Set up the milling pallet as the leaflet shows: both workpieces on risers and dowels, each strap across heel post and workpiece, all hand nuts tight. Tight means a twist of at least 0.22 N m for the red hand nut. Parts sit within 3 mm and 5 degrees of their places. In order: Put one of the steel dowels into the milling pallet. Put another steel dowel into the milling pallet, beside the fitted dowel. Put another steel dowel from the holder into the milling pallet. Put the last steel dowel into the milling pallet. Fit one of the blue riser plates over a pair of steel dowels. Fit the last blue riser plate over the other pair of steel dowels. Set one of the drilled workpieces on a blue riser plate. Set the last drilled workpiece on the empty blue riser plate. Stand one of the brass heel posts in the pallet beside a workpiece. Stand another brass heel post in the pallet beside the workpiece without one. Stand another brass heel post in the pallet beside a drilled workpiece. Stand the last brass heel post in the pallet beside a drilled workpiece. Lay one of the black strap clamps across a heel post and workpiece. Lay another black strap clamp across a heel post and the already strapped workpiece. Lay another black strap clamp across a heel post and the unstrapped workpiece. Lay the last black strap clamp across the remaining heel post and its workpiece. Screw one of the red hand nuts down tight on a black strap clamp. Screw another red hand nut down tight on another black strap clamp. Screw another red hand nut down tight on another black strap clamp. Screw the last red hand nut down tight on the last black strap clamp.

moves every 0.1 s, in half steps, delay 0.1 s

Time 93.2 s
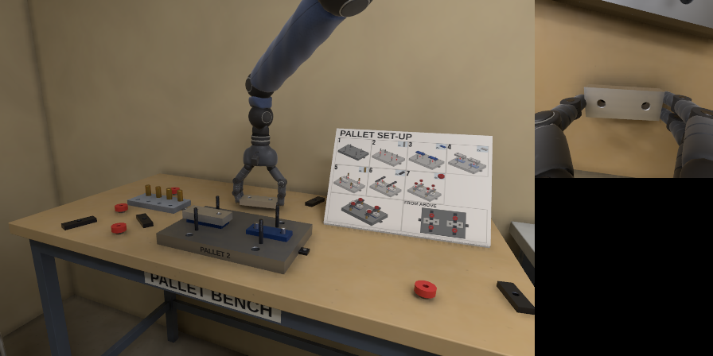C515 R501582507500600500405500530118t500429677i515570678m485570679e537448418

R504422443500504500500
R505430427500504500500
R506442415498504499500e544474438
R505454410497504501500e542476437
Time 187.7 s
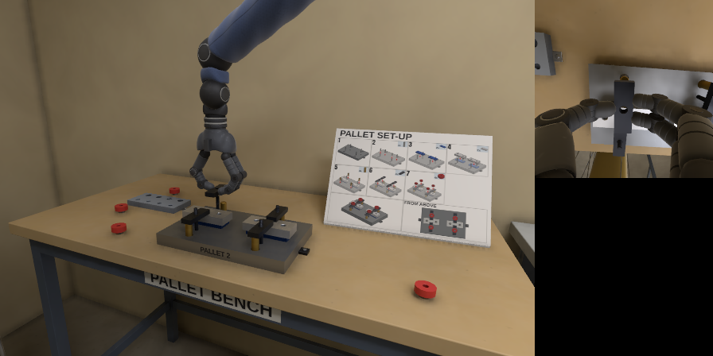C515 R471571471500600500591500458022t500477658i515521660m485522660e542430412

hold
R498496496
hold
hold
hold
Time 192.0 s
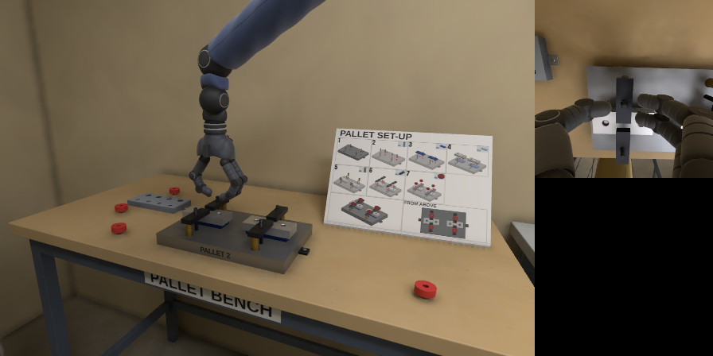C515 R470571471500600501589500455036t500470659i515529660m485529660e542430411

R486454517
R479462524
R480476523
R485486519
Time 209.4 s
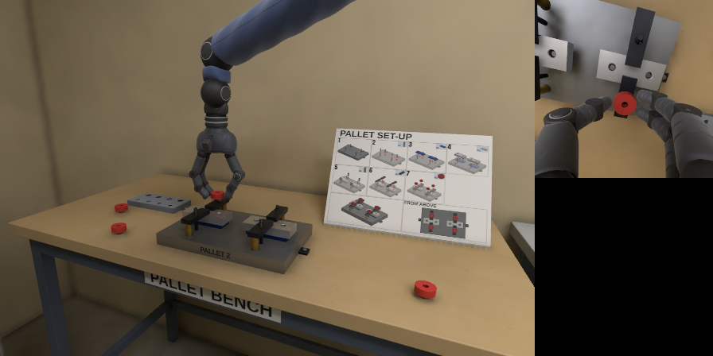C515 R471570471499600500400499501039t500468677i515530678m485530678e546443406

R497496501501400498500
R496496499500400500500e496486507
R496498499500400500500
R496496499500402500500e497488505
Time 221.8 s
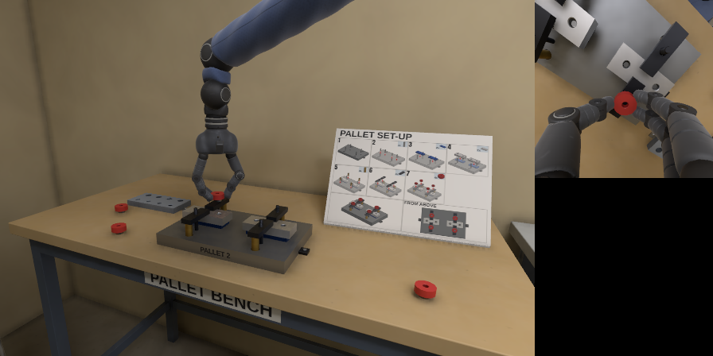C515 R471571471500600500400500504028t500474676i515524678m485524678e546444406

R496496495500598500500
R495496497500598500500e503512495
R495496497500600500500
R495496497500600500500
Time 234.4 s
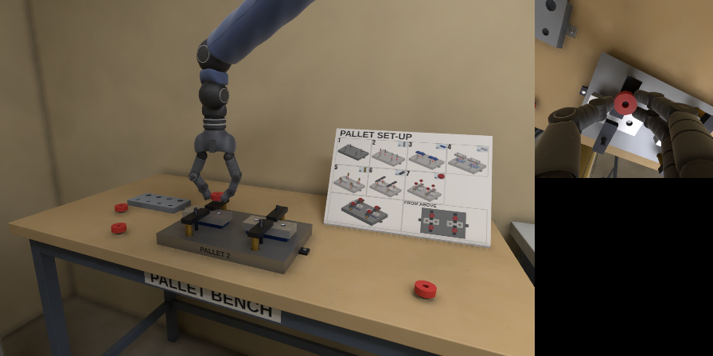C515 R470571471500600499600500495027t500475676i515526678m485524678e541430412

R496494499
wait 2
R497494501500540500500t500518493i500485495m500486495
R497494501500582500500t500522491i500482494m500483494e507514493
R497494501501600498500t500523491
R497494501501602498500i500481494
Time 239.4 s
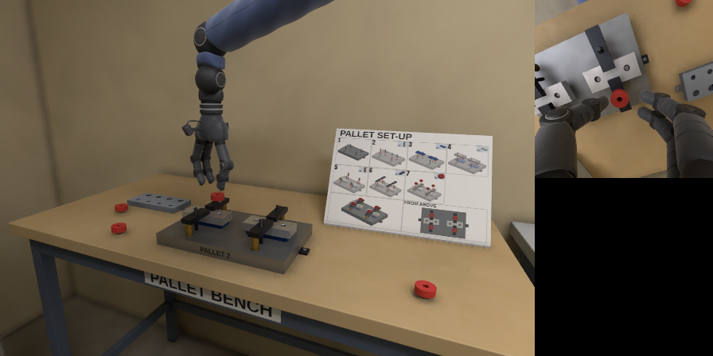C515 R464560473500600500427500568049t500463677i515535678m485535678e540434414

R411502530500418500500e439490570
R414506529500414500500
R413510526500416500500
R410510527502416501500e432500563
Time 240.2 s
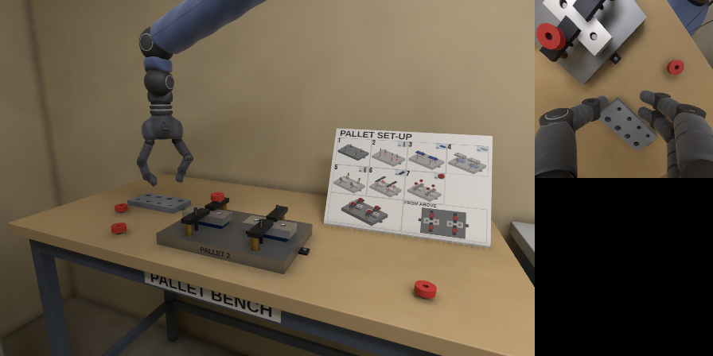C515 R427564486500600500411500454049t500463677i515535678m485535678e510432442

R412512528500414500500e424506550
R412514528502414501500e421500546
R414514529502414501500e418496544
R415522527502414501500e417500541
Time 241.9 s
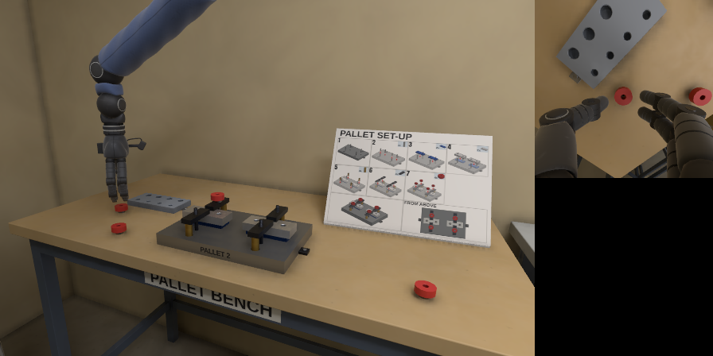C515 R392579499500600500529500404049t500463677i515535678m485535678e474433460

R498498499
hold
R498498499
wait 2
R493514500
R490532501
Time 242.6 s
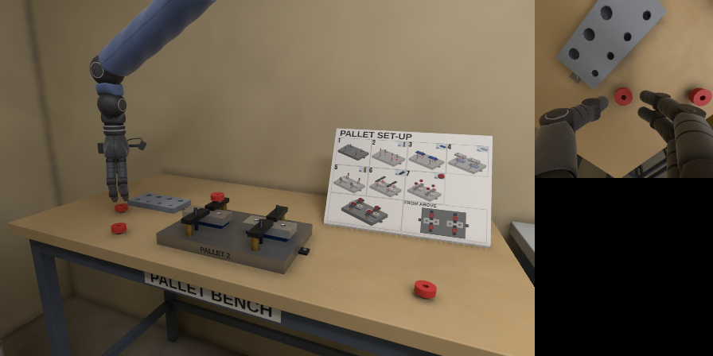C515 R392581499500600499528499404049t500463677i515535678m485535678e474434461

R491544499
R496542499t500505500i500496500m500496500
R498528499t500512500i500489500m500489500
R499512497t500503499i500498500m500497500
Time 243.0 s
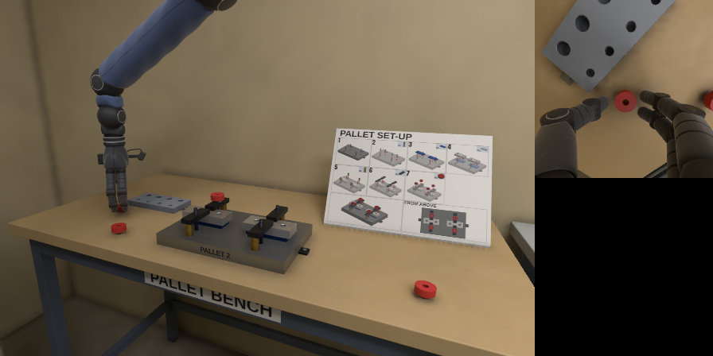C515 R391589499500600499529499404041t500468677i515531678m485532678e472441461

R499504497t500502500i500498500m500498500
Rt500501500i500499500m500499500
Rt500506499i500495499m500495499
Rt500503500i500497500m500497500
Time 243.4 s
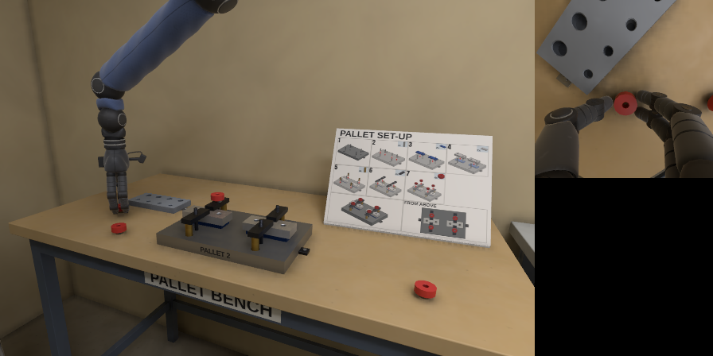C515 R391590499500600500529500404034t500472676i515528678m485528678e472441461

Rt500505500i500496500m500495500
Rt500499500i500496500m500501500
Rt500501500i500499500m500499500
Rt500505498i500498499m500496499
Rt500509497i500496498m500493498
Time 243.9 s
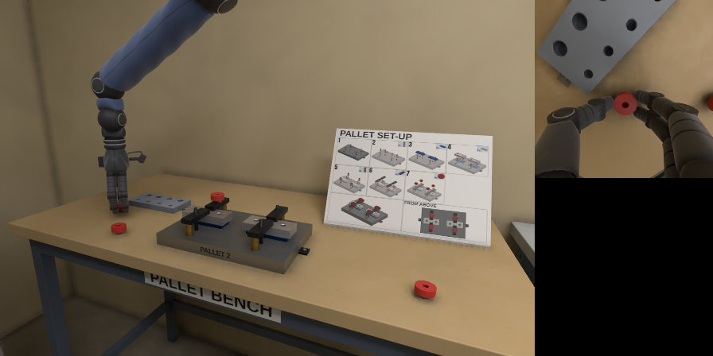C515 R391590499500600500529500404031t500473677i515526678m485527678e472441461

Rt500507498i500496499m500495499
Ri500495499m500495498
hold
R497494498500496500500t500507498m500494498
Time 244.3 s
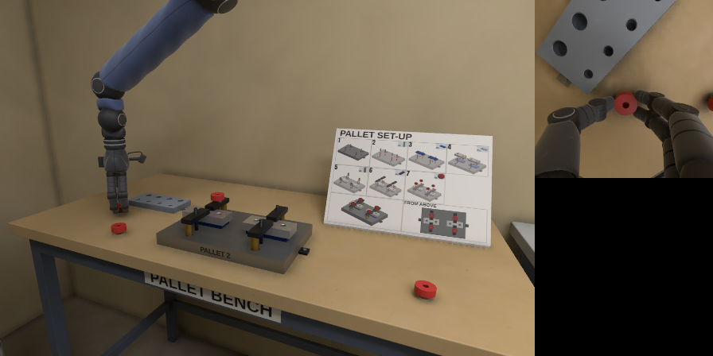C515 R391590499500600500529500404029t500474676i515526678m485526678e472441461

R498488496500488500500
R503474495500476500500
R509456489500464500500m500494499e512454496
R526442479500454500500t500508498i500494499e524436489
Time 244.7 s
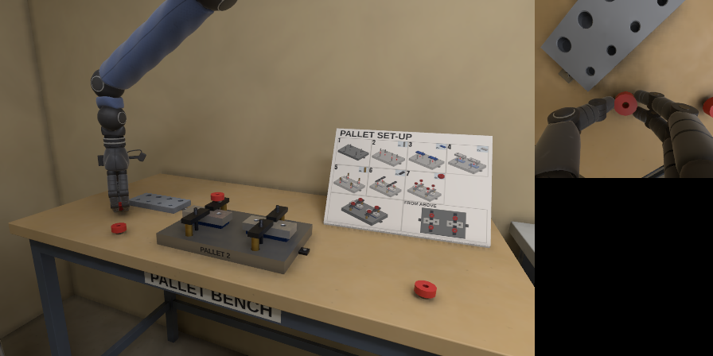C515 R393585498500600500544500410029t500474676i515526678m485526678e473436461

R548438460500446500500t500509497i500494498m500493498e542430480
R567444446500442500500i500493498e560434470
R577450438500440500500t500509497m500492498e579444461
R582464434497440501500e598488454
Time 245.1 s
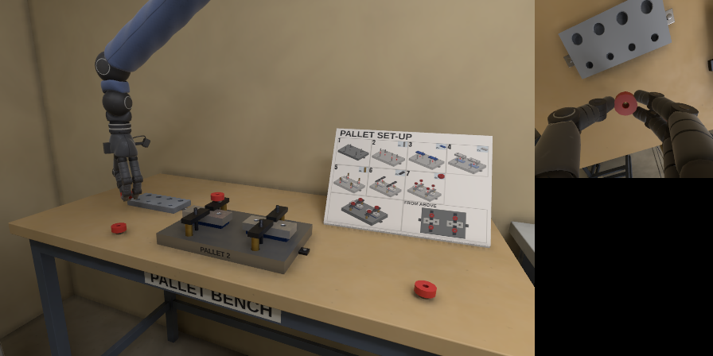C515 R403574490500600501573500431029t500475676i515525678m485526678e485421455

R584470435497440501500e616522445
R585474434498440499500e608512442
R586476432500440500500e603506436
R583474433498440499500e600506432
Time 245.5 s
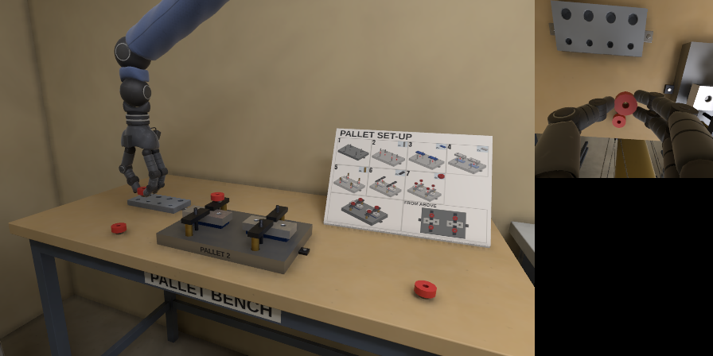C515 R421569476499600500595501470028t500475676i515525678m485526678e508422442

R583476433498440499500
R583478433498440499500
R585476434498440499500
R582476434498442499500e585498415
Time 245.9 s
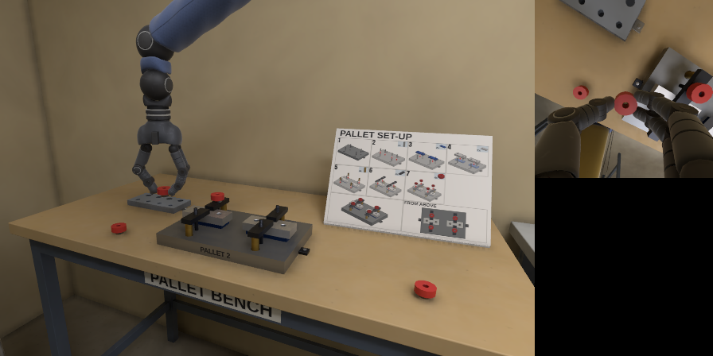C515 R442563460499600500598501519028t500475676i515525678m485526678e527420427

R577480438500442500500e588522407
R567492446500444500500e580548412
R555506457499452497500e559544433
R536514471499464497500
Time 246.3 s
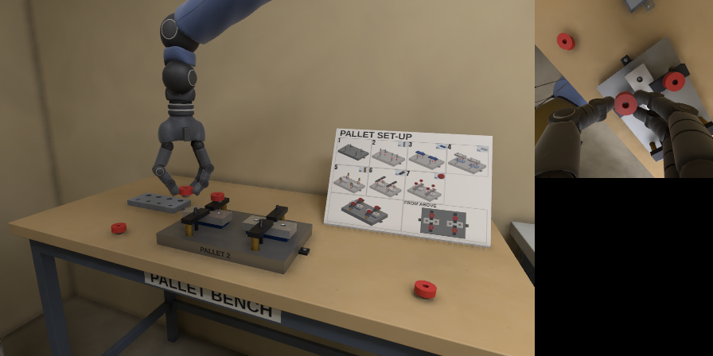C515 R456561450499600500585501552028t500475676i515525678m485526678e543426409

R514516486499476497500
R502512494498486499500
hold
hold
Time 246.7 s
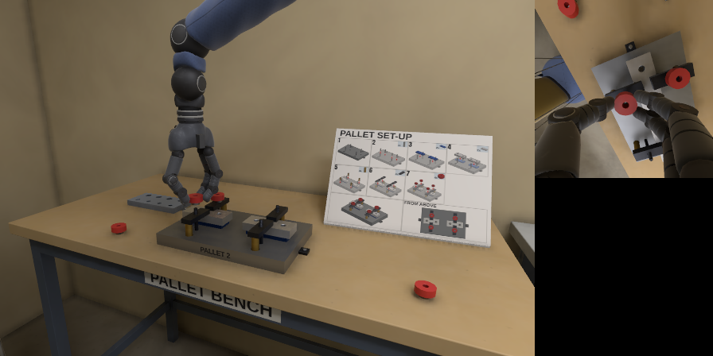C515 R459565447500600499576501565028t500475676i515525678m485526678e545428407

hold
hold
hold
R496498499
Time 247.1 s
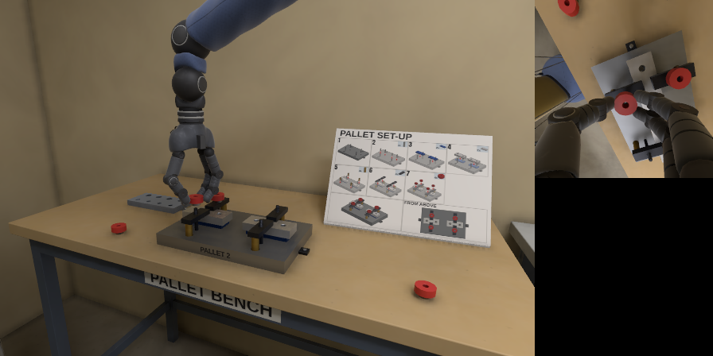C515 R459565447500600499576501565028t500475676i515525678m485526678e545428407

hold
hold
hold
R498498496
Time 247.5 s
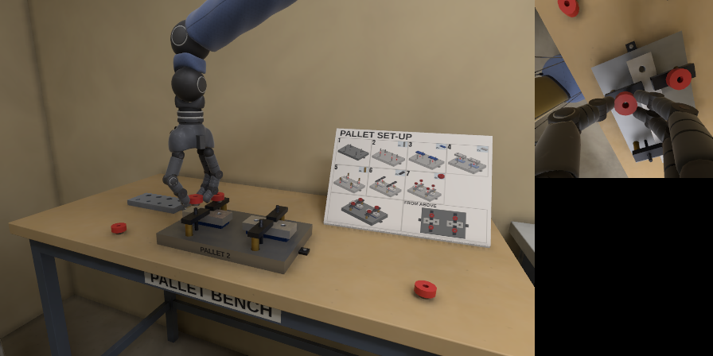C515 R459565447500600499576501565028t500475676i515525678m485526678e544428408

R498502496
R497506498
R497508498
R497510498
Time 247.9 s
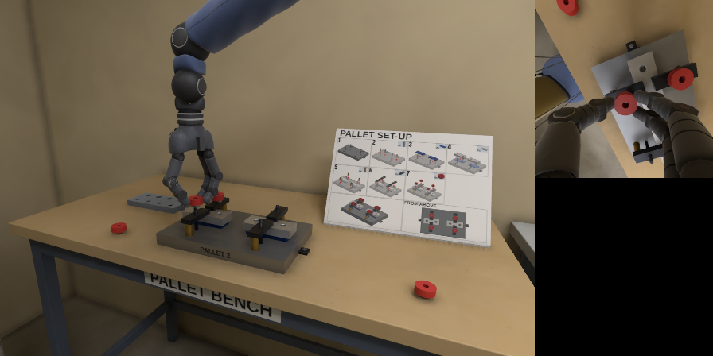C515 R459567447500600499576501565028t500475676i515525678m485526678e544429408

R497510498
R498508499
R497508498
R497508498
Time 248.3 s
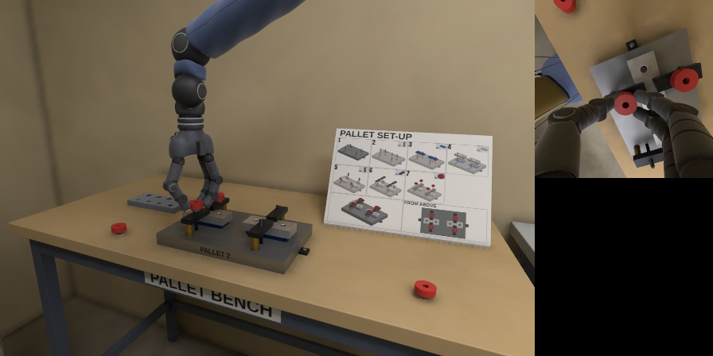C515 R459569447500600499576501565028t500475676i515525678m485526678e544431408

R497508498
hold
R497496498
hold
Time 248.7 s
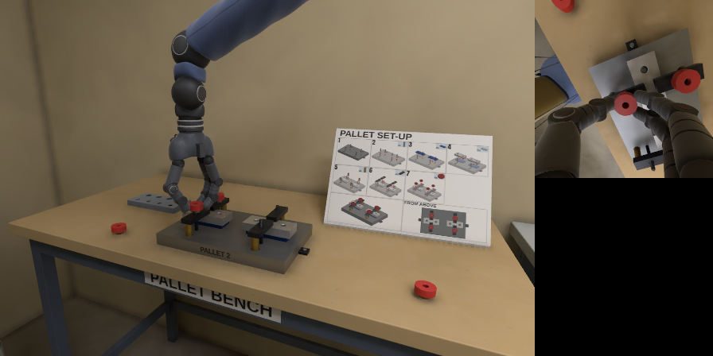C515 R459570447500600499576500565028t500475676i515525678m485526678e544431409

hold
hold
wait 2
R497498498500540500500t500514496i500489497m500489497
R497498498500580500500t500515495i500488497m500488497
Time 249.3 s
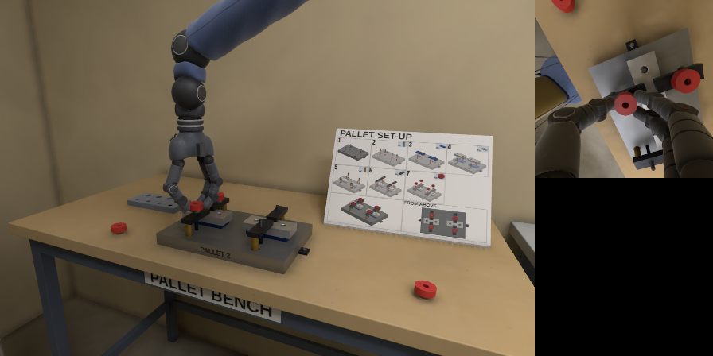C515 R459570447500600499587500549028t500475676i515525678m485526678e544432409

R498498499500596500500i500488496m500487496e511512488
R498498499500598500500t500515495
R498498499500598500500
R498498499500598500500e507514490
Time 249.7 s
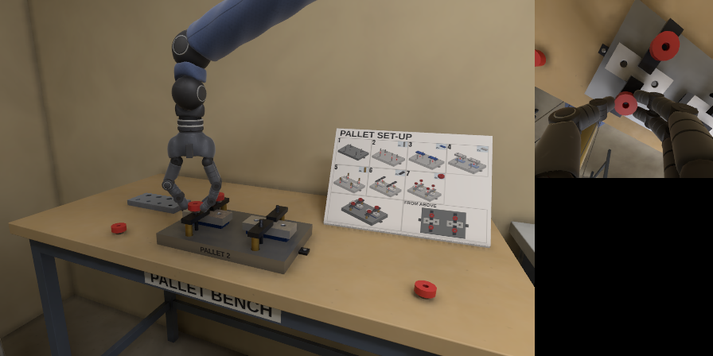C515 R459570447500600499598500480027t500475676i515525677m485525678e545434407

R498498499500598500500
R499496497500598500500
R499498497500596500500e509510489
R498498496500596500500
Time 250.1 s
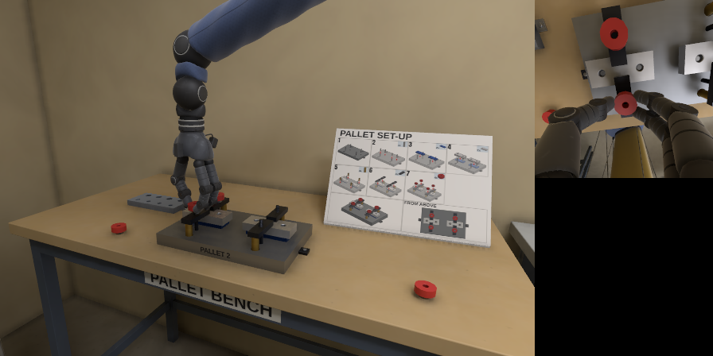C515 R459570448499600500568500427027t500475676i515525677m485525678e546436406

R498498496500598500500
R498498496500598500500e507514490
R498498496500596500500
R498498496500596500500
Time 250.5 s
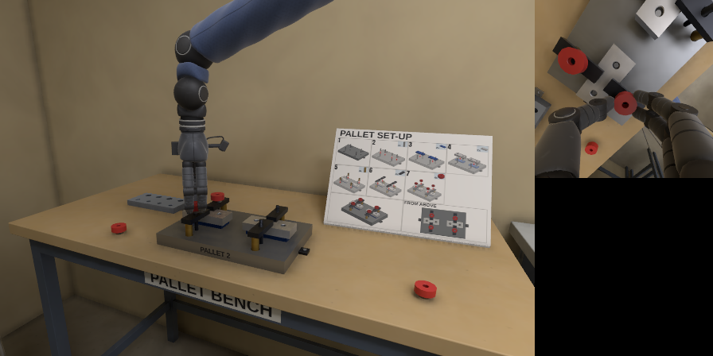C515 R460570448499600500504500400027t500474676i515524677m485525678e547438405

R498498496500598500500e504510493
R498498496500598500500
R498496496500598500500
R498498496498598499500
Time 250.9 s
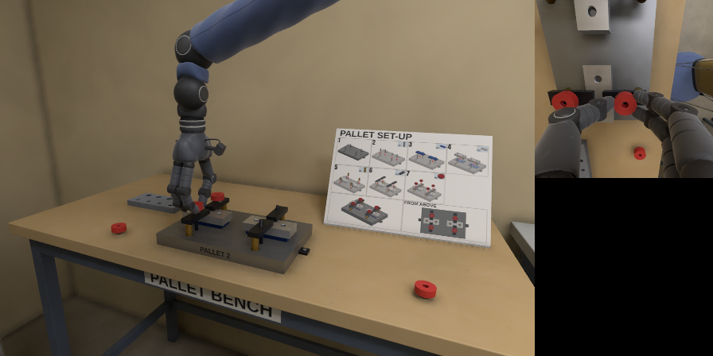C515 R460570447500600501437500422027t500474677i515524677m485525678e548441404

R498498496498596499500
R496498495500596500500
R496498495500598500500
R496496495500598500500t500516494m500489497e505496496
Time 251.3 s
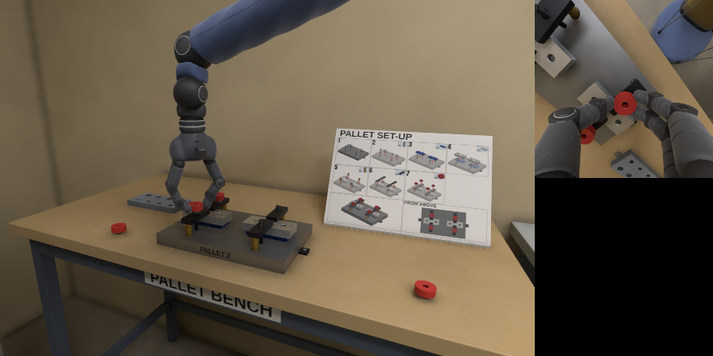C515 R460570447500600500402501483027t500474676i515524677m485525678e548444403

R495498497500598500500
R495498497500596500500
R495496497500596500500e508508491
R495498497502598501500
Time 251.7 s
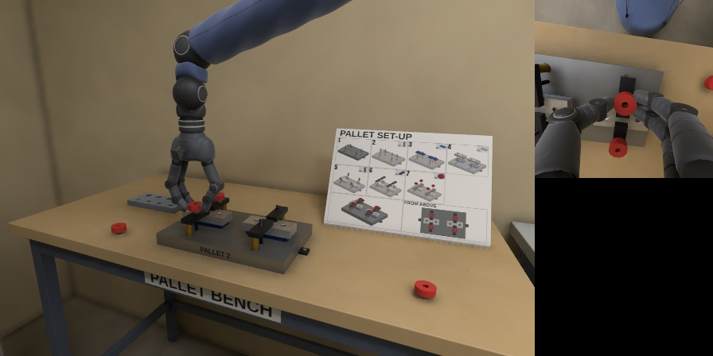C515 R460570447501600500419501559027t500475676i515524677m485525678e548444403

R495498497502598501500e507508490
R495496497499598502500
R494496498499596502500
R494498498500596500500e503508495
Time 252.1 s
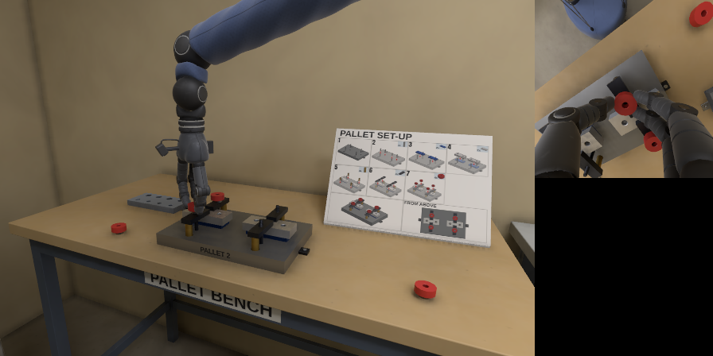C515 R460570446500600500469500595027t500475676i515524677m485525678e549446402

R494498498500594500500t500514495i500491497m500490497
R496496499500570500500t500506498i500496499m500496499
R497498498500536500500t500499500i500501500m500501500
R497498498500512500500t500498500i500502500m500502500
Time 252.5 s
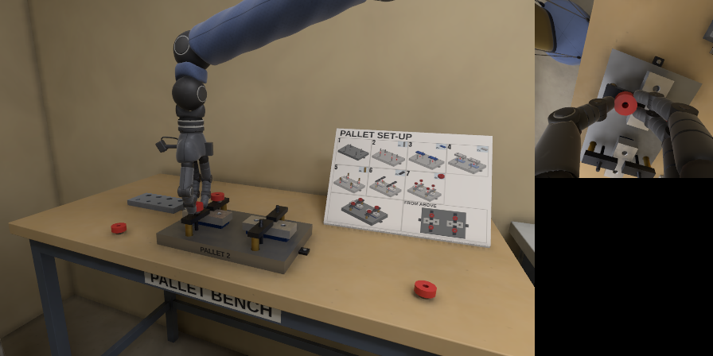C515 R459570446500600500518500598029t500474676i515525677m485526678e549447402

Rt500497500i500503500m500503500
Rt500496500i500503500m500503500
Rt500497500
R498496499500498500500t500498500i500501500
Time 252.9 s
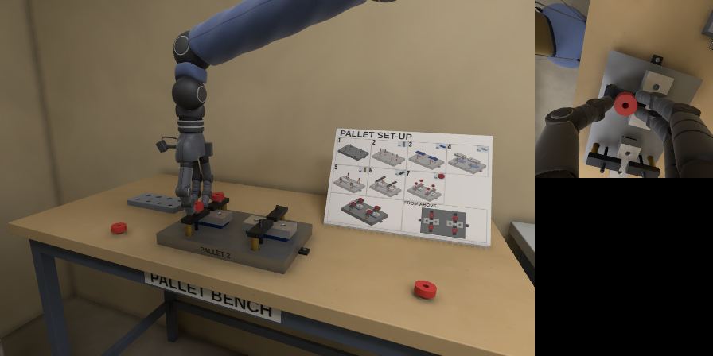C515 R459570446500600500519500598036t500470676i515529677m485529678e549447402

R498496499500468500500t500499500i500501500m500501500e502494497
R498496499500428500500t500499500
R498498499500406500500t500499500
R499498497501402498500i500501500e502494497
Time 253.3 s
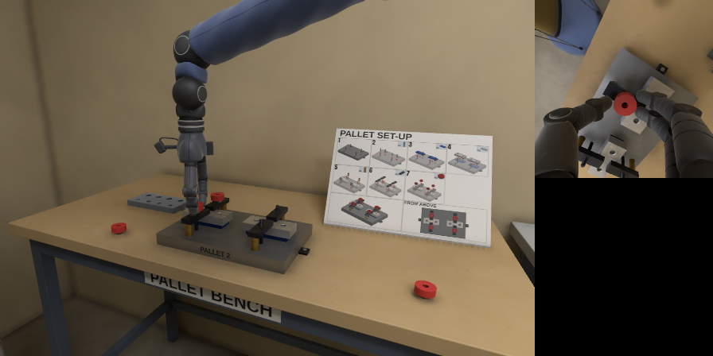C515 R459570447500600500477500597038t500469676i515529678m485530678e549447402

R499498497501404498500
R498496499500406500500e502490497
R500496500500406500500
R499496502500404500500e502492497
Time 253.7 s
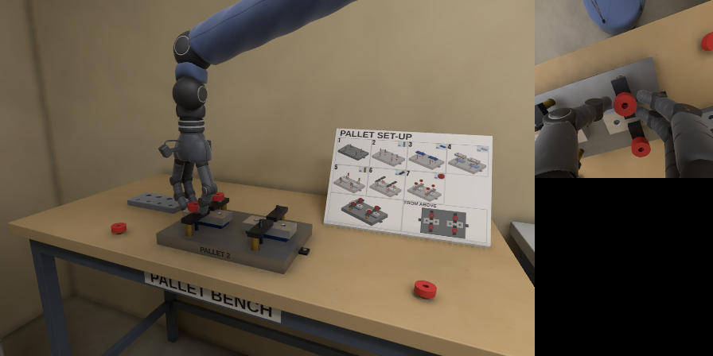C515 R460570447500600500420500559039t500468676i515530678m485530678e548444403

R498498499500404500500
R497498501500404500500e502494497
R497496501501404498500
R497498501501402498500e502490501
